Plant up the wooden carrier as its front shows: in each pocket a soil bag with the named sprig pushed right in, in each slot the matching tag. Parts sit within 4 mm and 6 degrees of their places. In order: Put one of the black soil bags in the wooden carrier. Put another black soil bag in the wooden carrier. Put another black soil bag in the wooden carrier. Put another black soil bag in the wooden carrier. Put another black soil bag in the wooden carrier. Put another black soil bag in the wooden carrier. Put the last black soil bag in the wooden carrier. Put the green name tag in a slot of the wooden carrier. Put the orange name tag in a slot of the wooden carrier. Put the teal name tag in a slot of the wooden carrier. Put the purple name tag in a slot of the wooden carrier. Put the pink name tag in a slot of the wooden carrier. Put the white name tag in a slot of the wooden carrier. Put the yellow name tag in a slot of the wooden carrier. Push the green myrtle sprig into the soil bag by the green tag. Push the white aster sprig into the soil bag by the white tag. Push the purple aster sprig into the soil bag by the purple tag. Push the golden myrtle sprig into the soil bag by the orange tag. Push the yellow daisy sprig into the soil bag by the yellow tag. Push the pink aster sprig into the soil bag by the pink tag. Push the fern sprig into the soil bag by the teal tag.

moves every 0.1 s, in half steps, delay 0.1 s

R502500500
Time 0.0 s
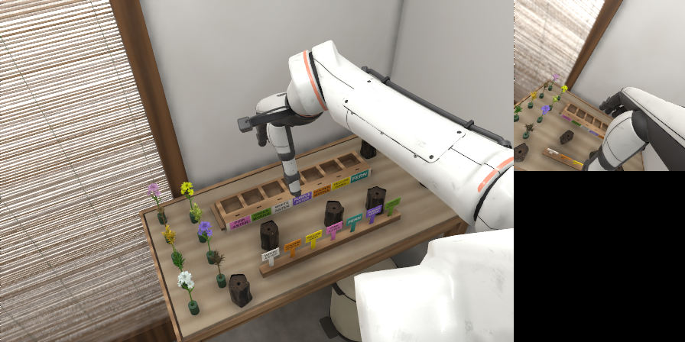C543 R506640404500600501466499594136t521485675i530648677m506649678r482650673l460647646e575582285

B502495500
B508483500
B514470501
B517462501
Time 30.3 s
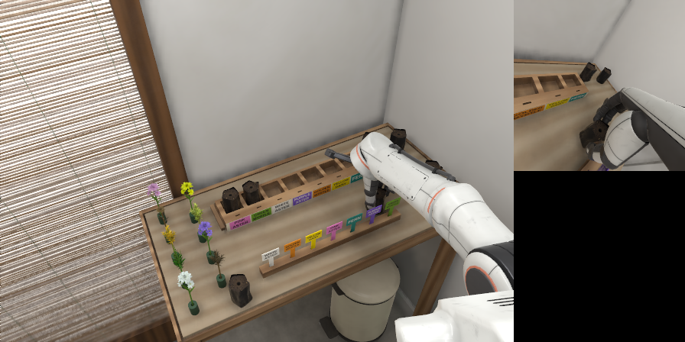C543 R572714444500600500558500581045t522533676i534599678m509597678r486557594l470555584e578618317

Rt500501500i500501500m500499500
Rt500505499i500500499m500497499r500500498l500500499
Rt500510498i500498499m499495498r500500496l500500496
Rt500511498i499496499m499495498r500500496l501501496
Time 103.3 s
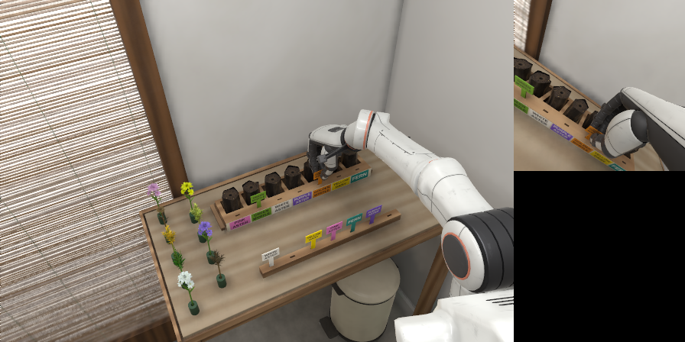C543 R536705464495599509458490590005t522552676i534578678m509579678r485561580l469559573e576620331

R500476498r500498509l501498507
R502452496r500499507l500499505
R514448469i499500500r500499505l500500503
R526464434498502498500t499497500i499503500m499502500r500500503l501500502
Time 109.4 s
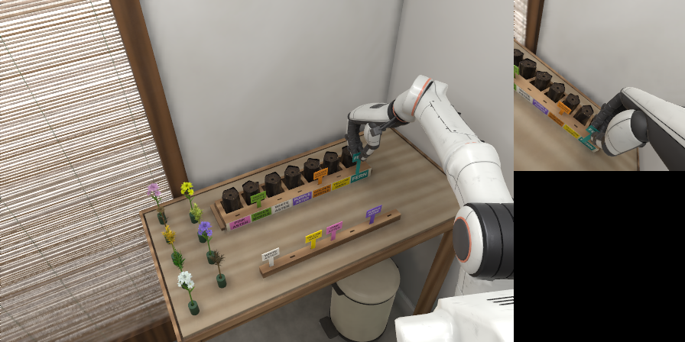C543 R564694470496600504450495587000t521556676i534576677m510574678r486560579l469560572e581622338

R507512527
hold
R500500500
Ri499496499r499501500
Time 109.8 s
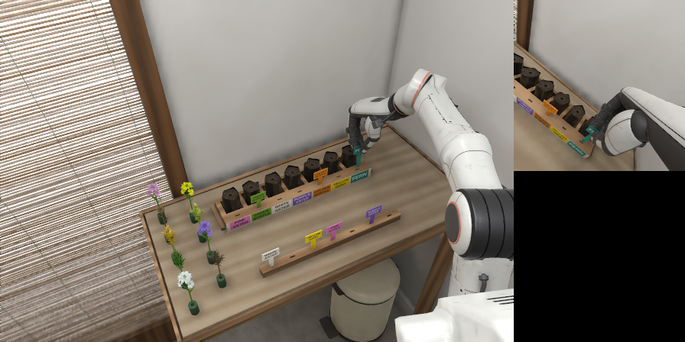C543 R566696477497600505449494586000t521556676i534576677m510574678r486560579l469560572e582625345

R500498498502500500500
hold
hold
hold
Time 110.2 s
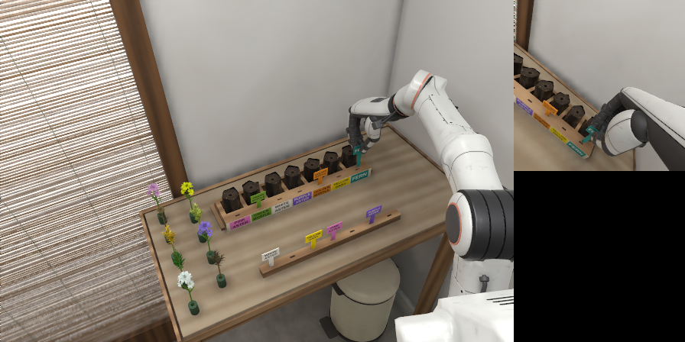C543 R566696477496600506449493586000t521556676i533576678m510574678r485561580l469560572e582624345

hold
hold
R500498496
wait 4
R500504500
R498508500
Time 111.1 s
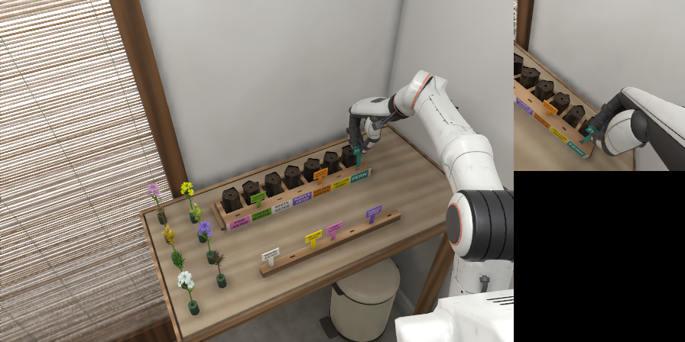C543 R566696477496600506449493586000t521556676i533576678m510574678r485561580l469560572e582624345

R498510500
R500506498
R500506498
R500508498
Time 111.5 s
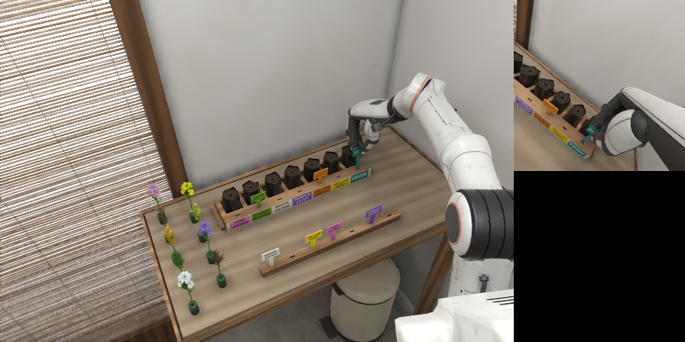C543 R566698478496600506449493586000t521556676i533576678m510574678r485561580l469560572e582624345

R500510498
R500510498
R500508498
R500510496502500500500
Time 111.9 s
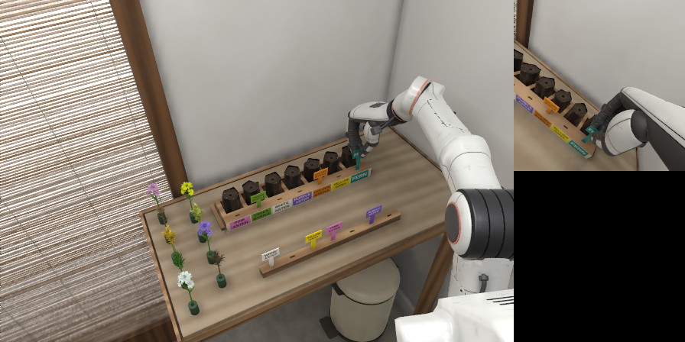C543 R566700478496600506449493586000t521556676i533576678m510574678r485561580l469560572e582625345

R502510496
R502508496502502502500
R502508496502502502500
R500510496504500500500
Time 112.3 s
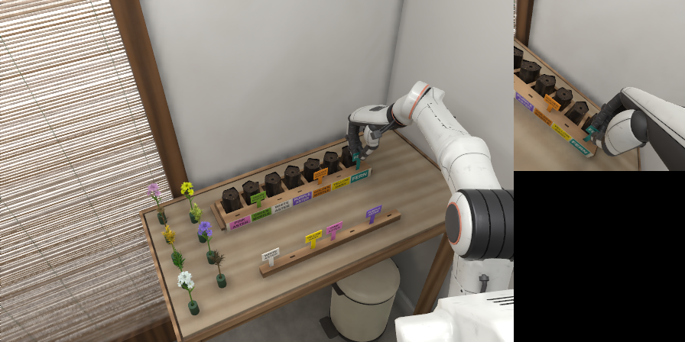C543 R566702477496600507450492586000t521556676i533576678m510574678r485561580l469560572e582624345

R500510496
R500510496502500502500
R502506496502500502500
R502504496
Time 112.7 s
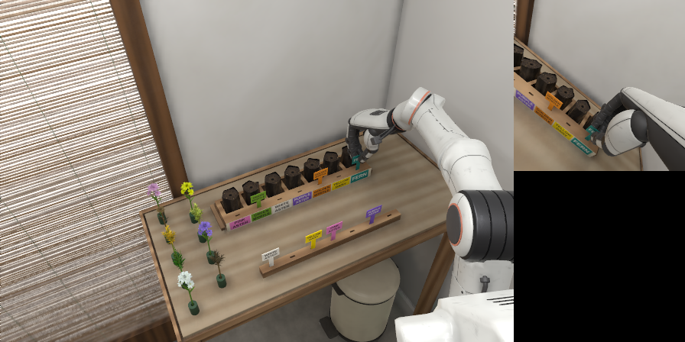C543 R566705477495599509450490586000t521556676i533576678m510574678r485561580l469560572e582624344

R500498498
hold
hold
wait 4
Rt501504499i500498500m499497499
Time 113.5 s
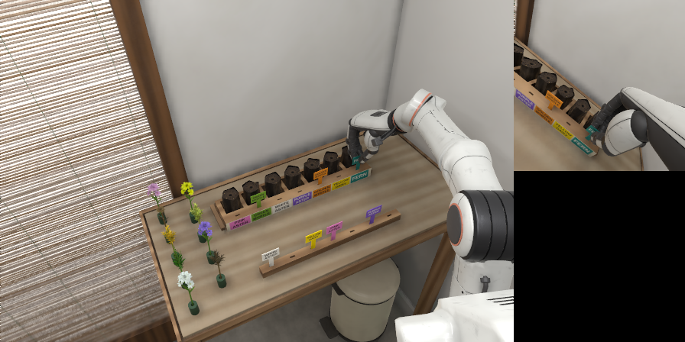C543 R566705477495599509450489586000t521556676i534577678m509574678r485561580l469560572e582624344

Rt500499500i500501500m500501500
hold
Rt500499500i500502500m500502500
Rt500498500i500502500m500502500
Ri500502500m500502500
Ri500502500m500504500r500499502l500499502
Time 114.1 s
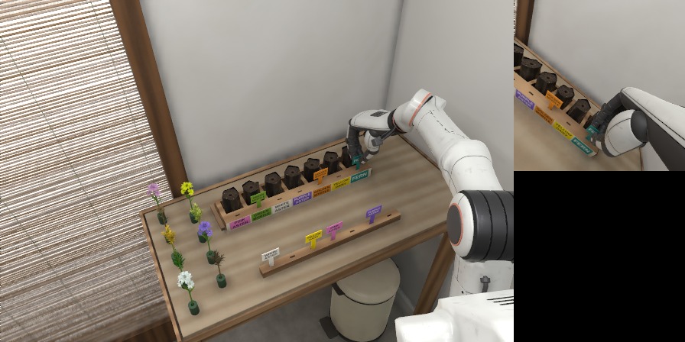C543 R566705477495599509450489586002t521554676i534579678m509577678r485561580l469560572e582624344

Rm500504500r501496505l501497504
R500484498r500497509l501497508
R500462496t500499500r500499506l500499505
R500454480r500500503l500500504
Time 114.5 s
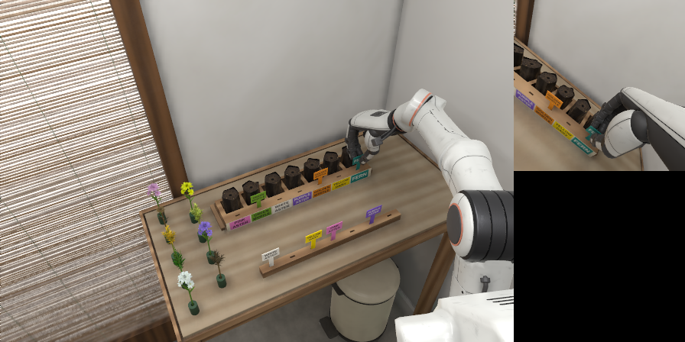C543 R566705477495599509450490586007t521553676i534581678m509581678r486557585l469557577e582624344

R501462452500502498500t500498500i500501500m500501500r500500503l501500502
R502480426498504498500t500496500i500504500m500504500r500499504l501500502
R502494410496504498500r500500503l501500502
R503504406494506497500r500500503
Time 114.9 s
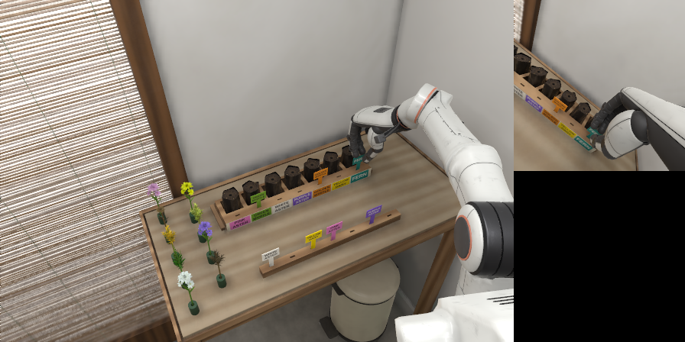C543 R566697468496599509451490587011t521551676i534582678m509583678r486557591l469557582e581621334

R501508401492506499500l500499502
R501508401492506497500
R503508404494506497500l501499501
R502506412494506497500
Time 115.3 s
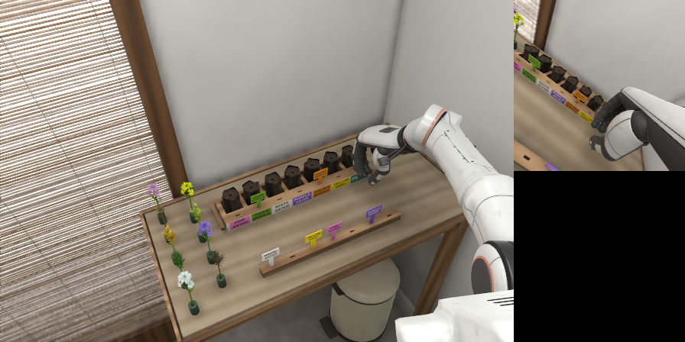C543 R566698447497600507455493589015t521549676i534585678m509585678r486557594l469556584e580618314

R501506422494504497500
R501504440494502499500
R501504454494502499500
R501504472
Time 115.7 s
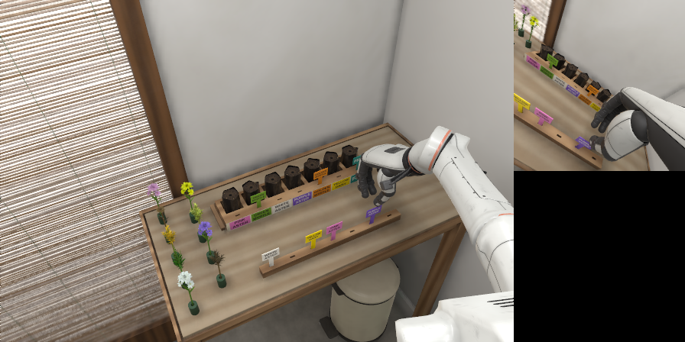C543 R566699431498600505458495591015t521548676i534585678m509585678r486557594l470556584e578619298

hold
R500500498
hold
hold
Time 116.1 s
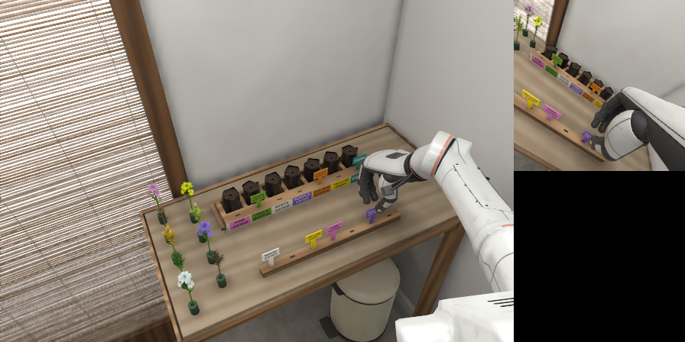C543 R567700427499600503459496591015t521548676i534585678m509585678r486557594l470556584e578620295

R502510500
R502524502
R502532502
R502528502
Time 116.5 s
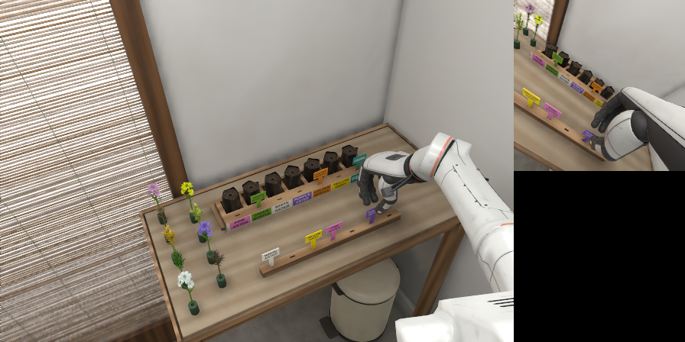C543 R567702427499600503459497591015t521548676i534585678m509585678r486557594l470556584e578620296

R502518500
hold
hold
Rt500499501i500499500
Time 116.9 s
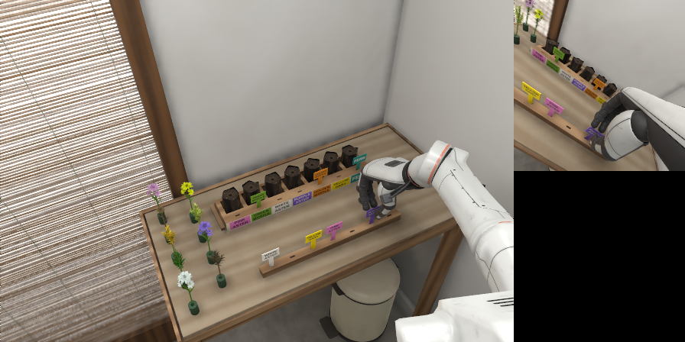C543 R567707428499600503459497591015t521548676i534585678m509585678r486557594l470556584e578619298

Rt500503501i500495500m500495500
Rt500504500i500495500
Rt500506500i500494500m500495500
Rt500505500i500494500m500495500
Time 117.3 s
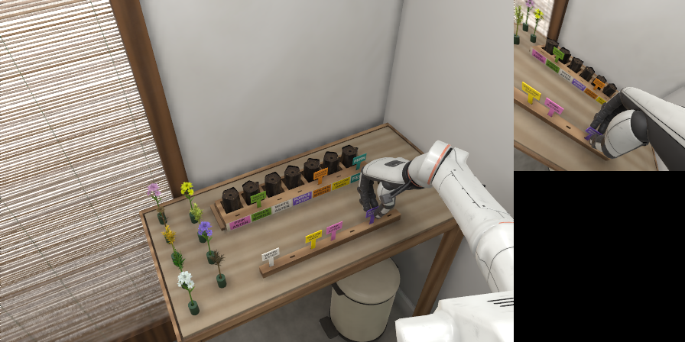C543 R567707428499600503459497591008t521551677i534580678m509581678r486557594l470556584e578619297

Rt500505500i500494500m500495500
Rt500505500m500495500
Rt500503499i499498499m499499499
Rt501507497i499497498m499498498r500500498l500500498
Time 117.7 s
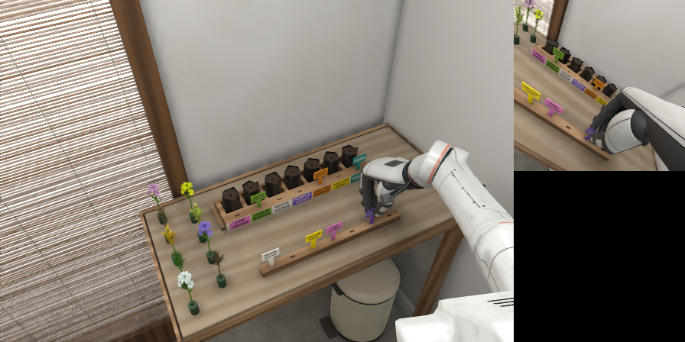C543 R567707428499600503459497591000t521555678i534575679m510576679r486557594l470556584e578619297

Rt501511496i499495498m499496498r500500496l500500496
Rt501511496i499495498m500495498r500500496l501501496
Ri498494498r500500496l501501496
Rr500500496l501501497
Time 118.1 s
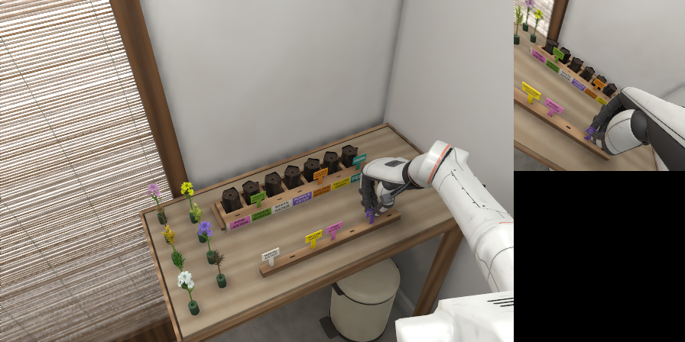C543 R567707428499600503459497591000t521556676i534574678m509576678r486557590l470556580e578619297

Rr500501496l500501497
R500500502r500501496l500501497
hold
Ri499495498r500501496l500501497
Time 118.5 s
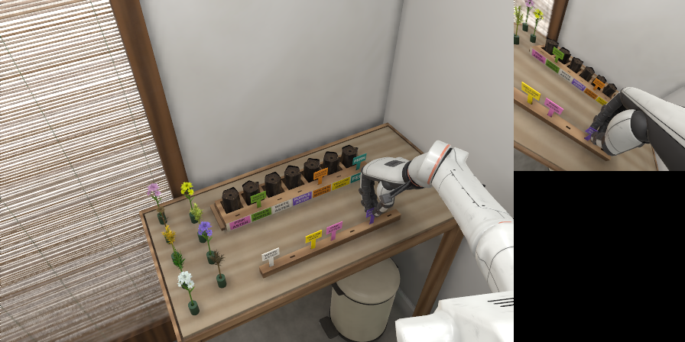C543 R567707428499600503459497591000t521556676i533574678m509576678r486557585l470558576e578619298

hold
hold
R502474500r499502498l500501498
R498450502
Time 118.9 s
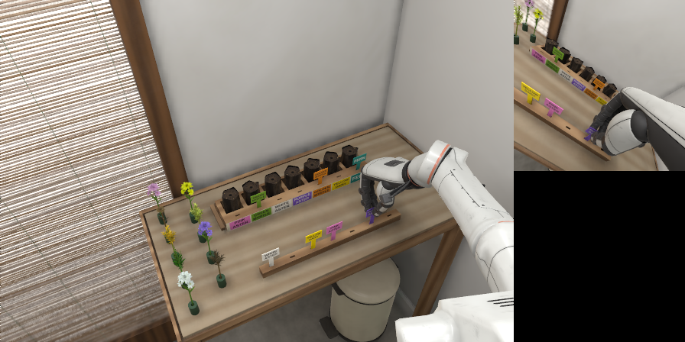C543 R567707428499600503459497591000t521556676i533574678m509576678r486558581l469559574e578619298

R474446515
R448458532r500502499
R424472546500502500500
R413484553502502502500
